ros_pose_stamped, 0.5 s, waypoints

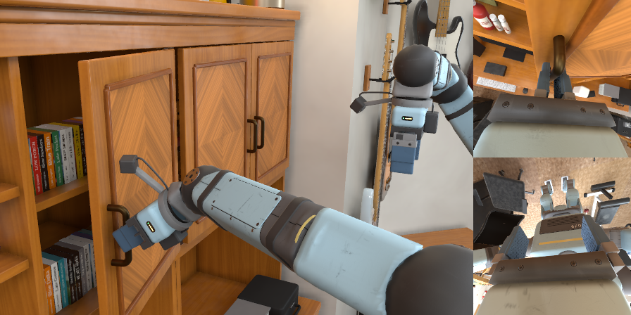R 354 27 1658, 0 0 -100, 0 -100 0, 94. L 743 368 1561, 82 10 -57, 13 -99 0, 12. Camera 279 919 1896, 42 -87 -27, -90 -43 1
right_pose: {position: {x: 0.3536, y: 0.0271, z: 1.6585}, orientation: {x: -1.000, y: 0.000, z: 0.000, w: 0.000}}
right_gripper: {position: 0.0940}
left_pose: {position: {x: 0.7428, y: 0.3675, z: 1.5609}, orientation: {x: -0.883, y: -0.057, z: -0.464, w: 0.028}}
left_gripper: {position: 0.0116}

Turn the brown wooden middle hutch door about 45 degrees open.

right_pose: {position: {x: 0.3530, y: 0.0270, z: 1.6587}, orientation: {x: -1.000, y: 0.000, z: 0.000, w: 0.000}}
left_pose: {position: {x: 0.6437, y: 0.3115, z: 1.5621}, orientation: {x: -0.881, y: -0.108, z: -0.457, w: 0.057}}
left_gripper: {position: 0.0000}
